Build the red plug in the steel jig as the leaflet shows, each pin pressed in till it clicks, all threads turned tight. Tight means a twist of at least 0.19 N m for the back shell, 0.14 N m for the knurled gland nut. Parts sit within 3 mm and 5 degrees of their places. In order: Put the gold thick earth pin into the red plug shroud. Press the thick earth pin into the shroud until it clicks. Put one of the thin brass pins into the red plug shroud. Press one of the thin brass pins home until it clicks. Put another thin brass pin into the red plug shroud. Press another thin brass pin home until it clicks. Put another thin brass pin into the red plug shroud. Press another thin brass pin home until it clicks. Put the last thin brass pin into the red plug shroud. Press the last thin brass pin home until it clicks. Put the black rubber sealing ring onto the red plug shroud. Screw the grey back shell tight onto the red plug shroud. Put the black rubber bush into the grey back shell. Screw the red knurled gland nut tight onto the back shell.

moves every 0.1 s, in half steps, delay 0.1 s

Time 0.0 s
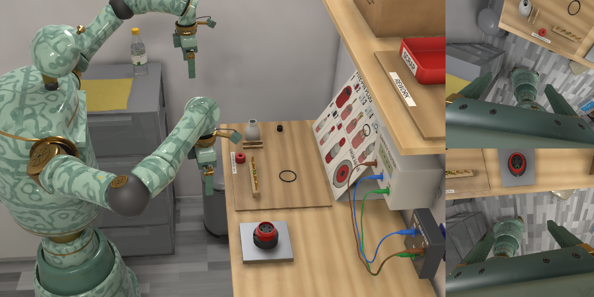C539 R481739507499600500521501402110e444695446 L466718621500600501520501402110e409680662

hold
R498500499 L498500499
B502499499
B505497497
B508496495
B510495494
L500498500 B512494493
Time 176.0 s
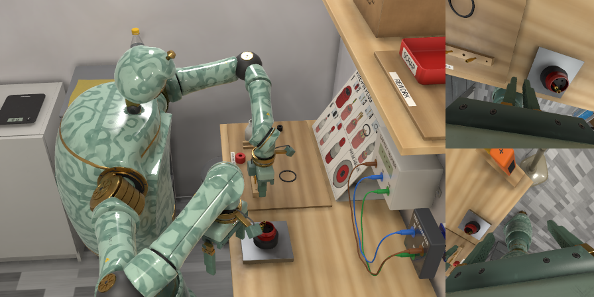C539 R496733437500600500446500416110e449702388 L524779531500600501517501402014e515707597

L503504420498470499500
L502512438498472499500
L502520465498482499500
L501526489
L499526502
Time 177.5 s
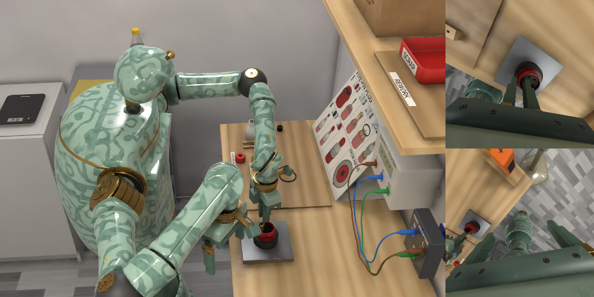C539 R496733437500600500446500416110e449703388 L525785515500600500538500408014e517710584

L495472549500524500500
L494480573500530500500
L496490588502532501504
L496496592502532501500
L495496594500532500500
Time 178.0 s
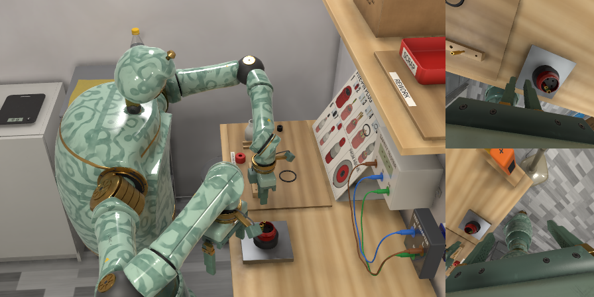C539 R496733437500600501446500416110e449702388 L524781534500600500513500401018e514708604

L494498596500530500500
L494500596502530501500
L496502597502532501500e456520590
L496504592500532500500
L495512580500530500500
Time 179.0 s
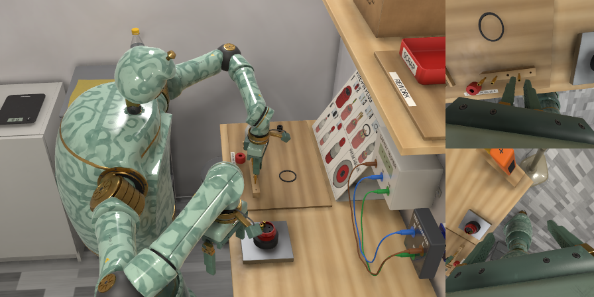C539 R496733437500600500446500416110e449703388 L522785568500600500471500404018e498716635

hold
hold
hold
L501488476500488500496
L501478449500476500500
L503478428500470500500
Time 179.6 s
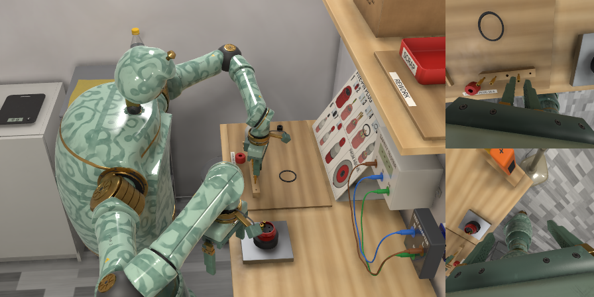C539 R495733437500600500446500416110e449702388 L522784565500600500477500403014e502714631

L503482414500468500500
L503486407500468500500
L503488407500470500500
L504490405500470500500
L504490405500468500500
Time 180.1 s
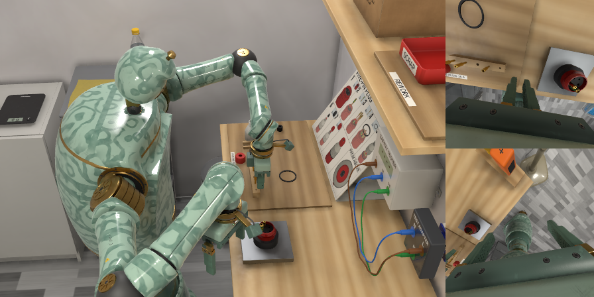C539 R496733437500600500446500416110e449702388 L523780541499600501506501400014e513708608

L503492407498470499500
L504496410498470499500
L504504421498470499500
L504512439498472499500
L502520465498482499500
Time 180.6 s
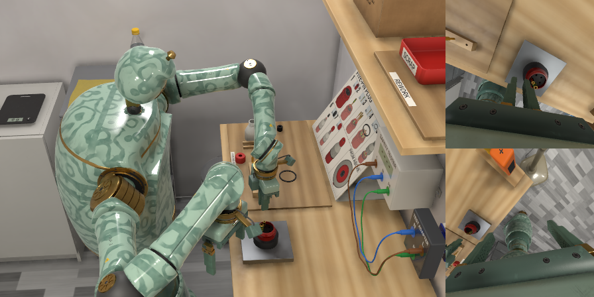C539 R496733437500600500446500416110e449702388 L524780518500600500534501406014e516706585

L501526489
L500526500
L499524502500500500500
L499522502
L499522502
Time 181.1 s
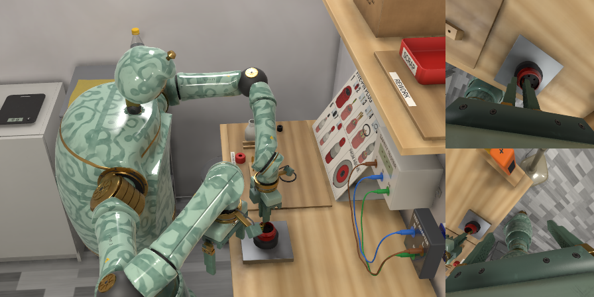C539 R495733437500600500446500416110e449702388 L525786515500600500539500408013e517710583

L499524502
hold
hold
hold
L499504502e500508500
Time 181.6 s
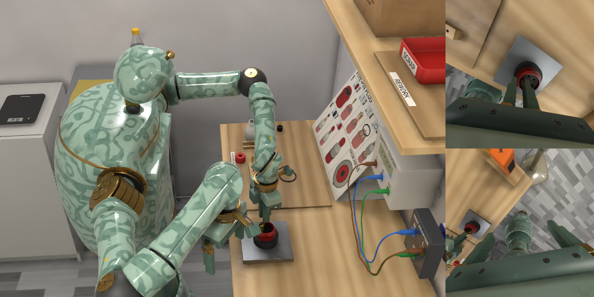C539 R495733437500600500446500416110e449703388 L525786515500600499539499408013e517710584

L499486506502502501500
L498476526502514501500
L495472549500526500500
L494480573500530500500
L496488588500530500504
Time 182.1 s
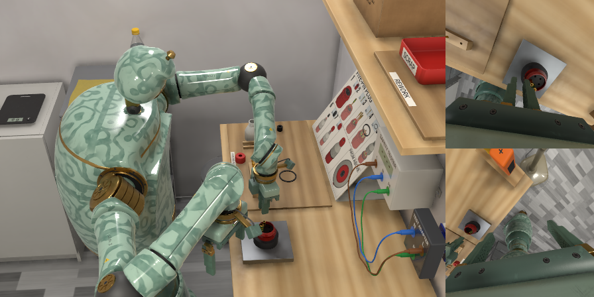C539 R495733437500600501446500416110e449702388 L524781524500600499524499403014e516708594

L495496594502530501500
L495498594502532501500
L495498594500532500500
L496498595500530500500
L496502597502530501500
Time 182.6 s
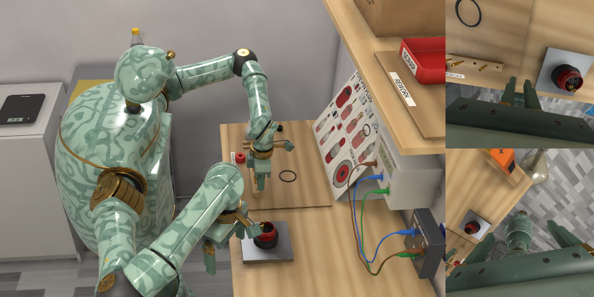C539 R496733437500600501446500416110e449702388 L523780549500600499496499400018e508710619

L496506592502532501500
L495512580501532498500
L495518563501528498500
L498520535502518501500
L499518511
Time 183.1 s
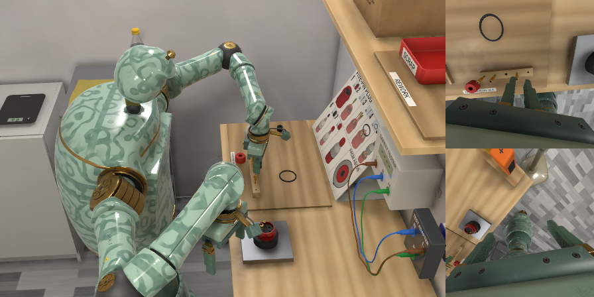C539 R495733437500600500446500416110e449702388 L522784568500600500471500404018e498715635

L500512500
L500506500
hold
hold
hold
L499488475500488500496
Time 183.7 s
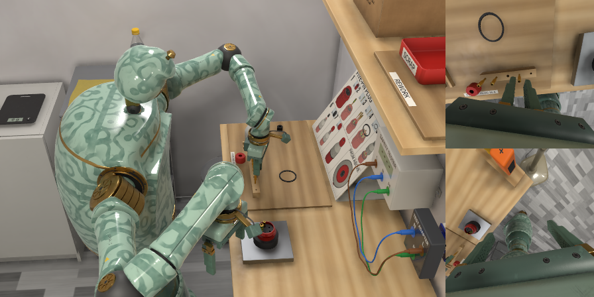C539 R496733437500600500446500416110e449702388 L522786568500600500470500404018e499715634

L501478449500474500500
L503476428500468500500
L503482414500468500500
L504486408500470500500
L503488407500470500500e539490415
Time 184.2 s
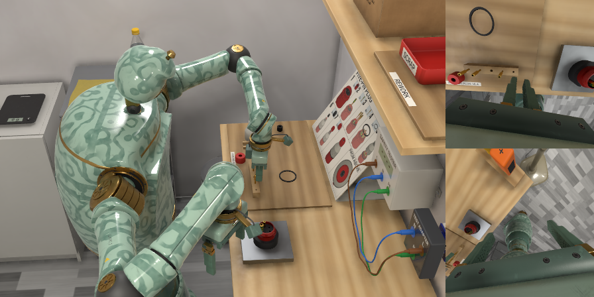C539 R496733437500600500446500416110e449702388 L523781551500600500494500400014e509710617

L503490407498470499500
L504490405498470499500
L505492406500470500500
L504496410500470500500
L503504423498470499500
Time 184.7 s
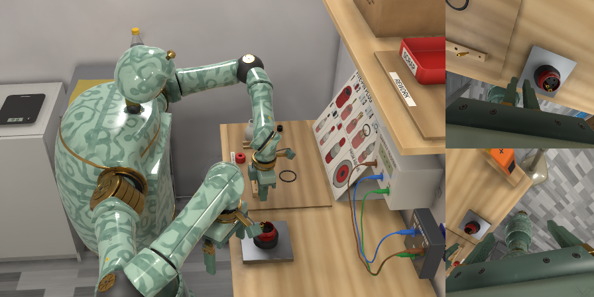C539 R496733437500600500446500416110e449702388 L524779526499600501523501403014e516707592

L502512438498470499500
L501520467498482499500
L501526489
L500528500
L499524502
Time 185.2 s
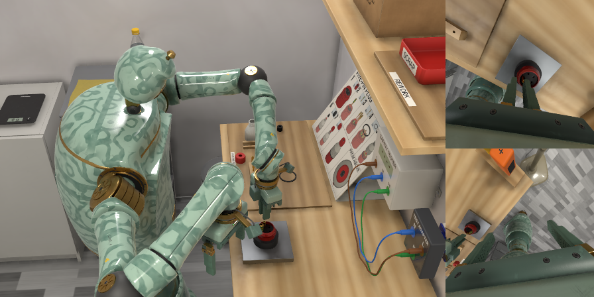C539 R496733437500600500446500416110e449702388 L524784515499600500539500408014e517710584

L499520502
L499522502
L499524502
L499524502502500501500
hold
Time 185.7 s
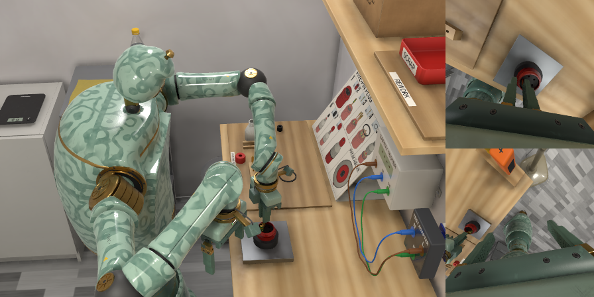C539 R495733437500600500446500416110e449702388 L525786515500600499539499408013e517711584

hold
L499504502
L499486506504502502500
L499474524502514501500
L495472549500524500500
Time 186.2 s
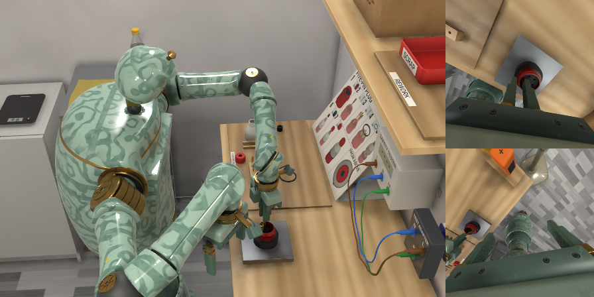C539 R496733437500600501446500416110e449702388 L525783517500600500535500406014e517709586

L494482573500530500500
L496490588500532500504
L495494594502532501500e482510592
L494498596502530501500
L494500596500530500500
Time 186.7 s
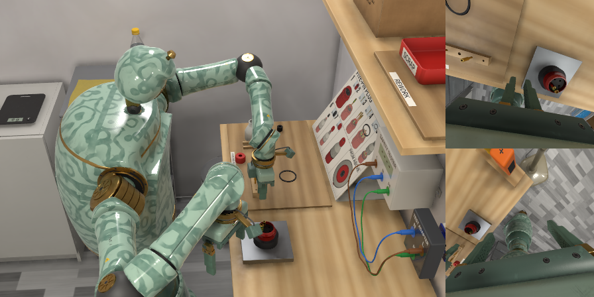C539 R496733437500600501446500416110e449702388 L523780539500600500507500400018e513709609

L496500597500530500500
L496502595502530501500
L496504592502532501500
L495512580502532501500
L495518563500528500500
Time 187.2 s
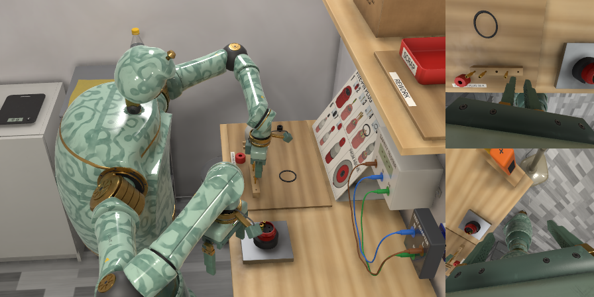C539 R496733437500600501446500416110e449702388 L522782564500600500478499402018e501713631

L498520535501518498500
L499518511
L500512500
hold
hold
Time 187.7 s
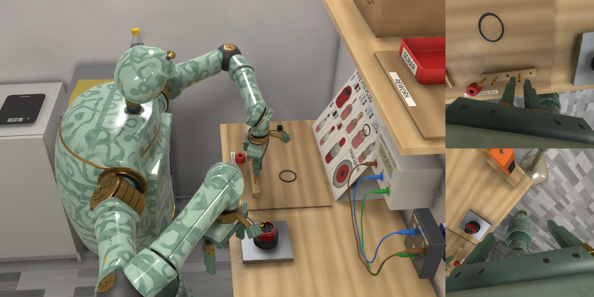C539 R496733437500600500446500416110e449702388 L522786568500600500470500404018e498716635

L500500500
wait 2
L498488477500488500496
L500478451500474500500
L503478428502468501500
L504482412500468500500
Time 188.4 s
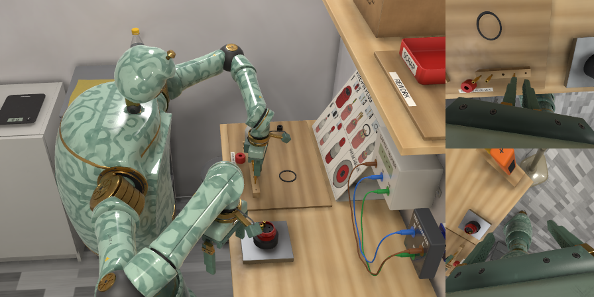C539 R495733437500600500446500416110e449702388 L522783561500600500483500402014e504713627

L504486408500470500500
L503488407500470500500
L503490407498470499500
L504490405498470499500
L504492405498470499500
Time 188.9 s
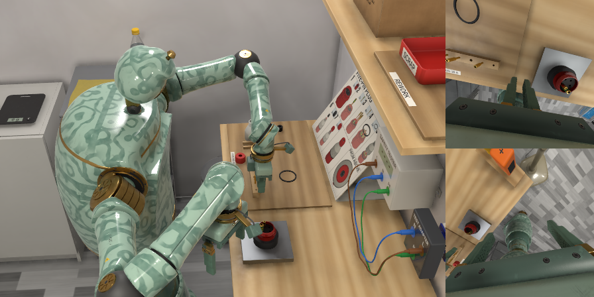C539 R496733437500600500446500416110e449702388 L523780536500600501511501401014e514707602

L504496408500468500500
L504504421498468499500
L502512438498472499500
L501520467498484499500
L500526491
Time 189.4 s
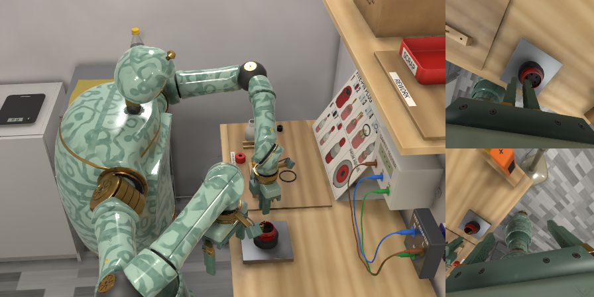C539 R496733437500600500446500416110e449702388 L524781515500600501538501407014e516707583

L500526500
L499524502
L500522500500500500500e502522501
L499522502
L499524502
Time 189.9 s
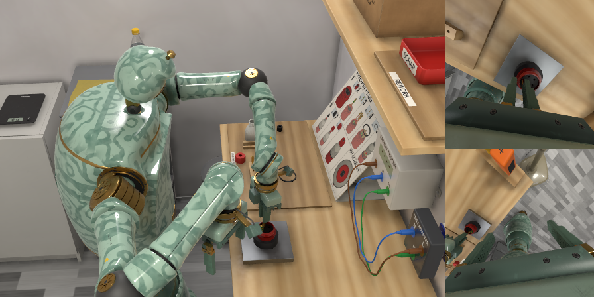C539 R495733437500600500446500416110e449702388 L524786515500600500539500408013e517711584

hold
hold
hold
L499504502
L499486506502502501500
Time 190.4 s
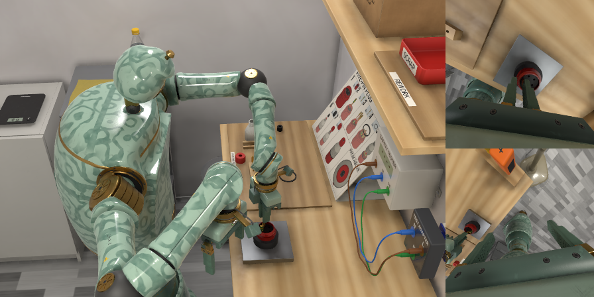C539 R495733437500600500446500416110e449703388 L524786515500600499539499408014e517711584

L499476524502512501500
L497472550500524500500
L494480573500530500500
L496490588500532500504
L495496594502532501500
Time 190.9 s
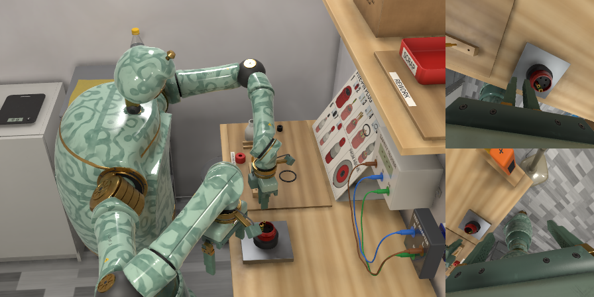C539 R496733437500600501446500416110e449702388 L524781529500600499519499402015e515708599

L495498594502532501500
L494498596500530500500
L494500596500530500500
L496502595502532501500
L496504592502532501500
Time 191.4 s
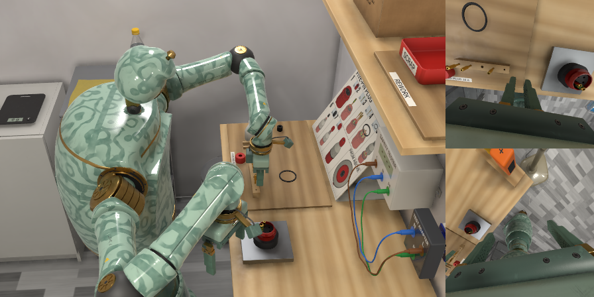C539 R496733437500600501446500416110e449702388 L523781555500600499490499401018e506710623

L496510579502530501500
L498518562502528501500
L498520535500518500500
L499518511
L500512500
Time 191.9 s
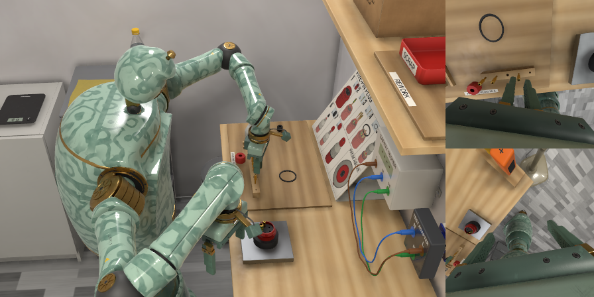C539 R496733437500600500446500416110e449702388 L522785568500600499470499405018e498715635

L500506500
hold
hold
hold
L501488476500488500496
L501478449500474500500
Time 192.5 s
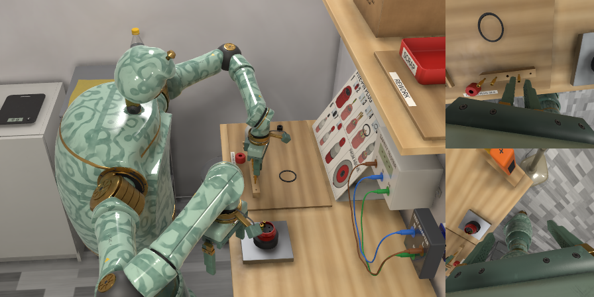C539 R496733437500600500446500416110e449702388 L522786568500600500472500404018e500715633

L503476428502468501500
L503482414502470501500e547486425
L504486408500470500500
L503490407498470499500
L503490407498470499500
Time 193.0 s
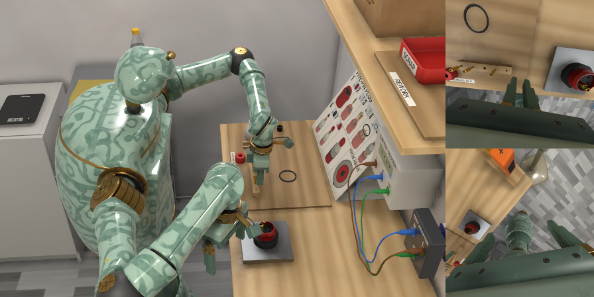C539 R496733437500600500446500416110e449702388 L523781546499600500500500400014e511710613

L503490407500468500500
L503492407500468500500
L504496410498470499500
L503504420498470499500
L502512438498472499500
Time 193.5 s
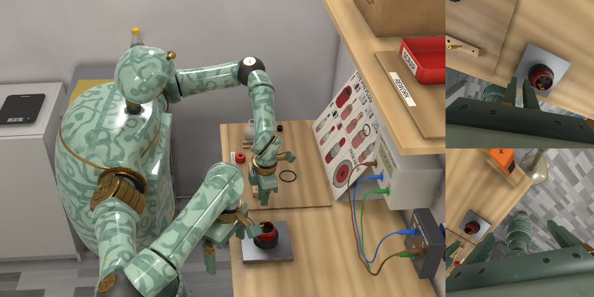C539 R496733437500600500446500416110e449702388 L524779521499600500529501404014e516706588

L501520467498482499500
L500526491
L502526501
L500524500
L500522500
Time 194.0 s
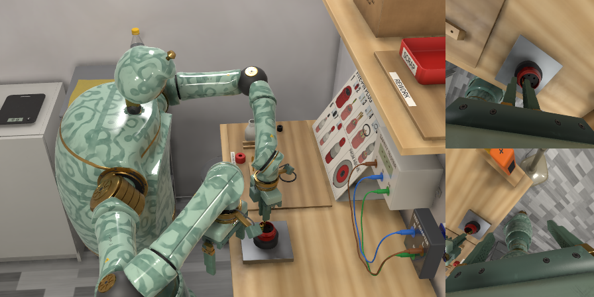C539 R496733437500600500446500416110e449702388 L525785515500600500539500408014e517710583

L497522501
hold
L497524501
hold
hold
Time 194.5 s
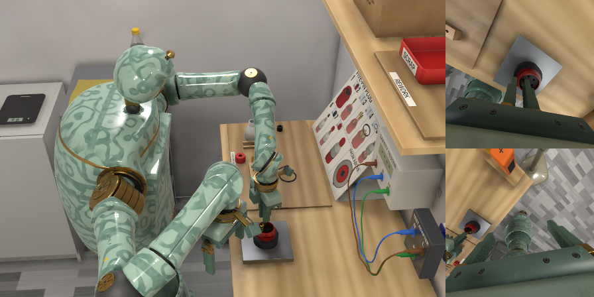C539 R495733437500600500446500416110e449702388 L525786515501600498539498408013e517710584

L497504501
L497486505504502502500
L496474525502514501500
L497472550500526500500
L496482574500530500500e493502575
L496490588502530501504
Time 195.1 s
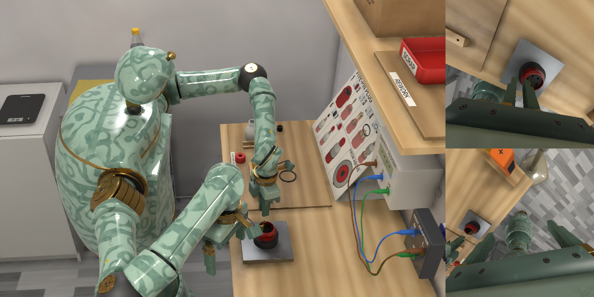C539 R495733437500600501446500416110e449702388 L524781522500600499527499404014e516708594

L495496594502530501500
L494496596500532500500
L494498596500532500500
L494500596500530500500
L495502594502530501500
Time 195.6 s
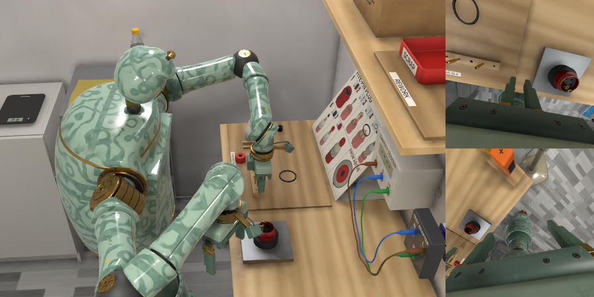C539 R495733437500600501446500416110e449702388 L523780547500600499498499400018e508710619

L496504592502532501500
L496512579502532501500
L495518563500528500500
L498520535501518498500
L499518511
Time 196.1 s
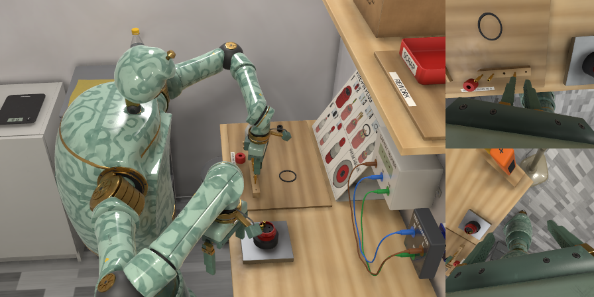C539 R496733437500600501446500416110e449702388 L522783568500600499472499404018e498715635

L500512500502500501500
L500506500
hold
hold
hold
